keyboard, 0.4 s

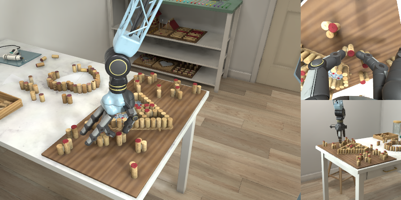R -102 645 789, -2 100 -1, -88 -2 -48, 28, tips 0 -27 176, 30 125 157, 0 24 178, -30 124 157. Camera 722, 1 54 84, 100 -2 0

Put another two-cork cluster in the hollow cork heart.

> f3 x24 thumb 0 4 0 middle 0 -5 -1
